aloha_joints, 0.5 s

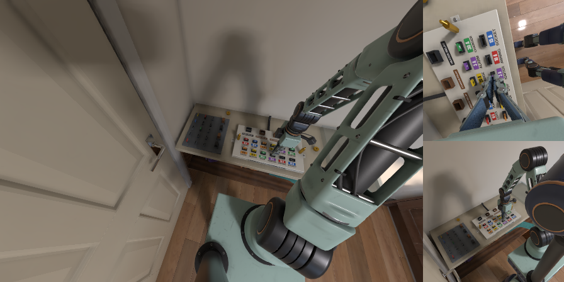R joints 15 29 7 126 -8 25 -94, 406 -61 68, 0 0 -100, -100 -2 0, 3. Torso joints 440. Base. Camera -14 155 702, 52 15 -84, 28 -96 0
[0.260, 0.511, 0.113, 2.206, -0.131, 0.431, -1.632, 0.02, 0.440, 0.000, 0.000, 0.000]

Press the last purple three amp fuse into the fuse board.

[0.249, 0.578, 0.101, 2.197, -0.149, 0.375, -1.625, 0.00, 0.439, 0.000, 0.000, 0.000]
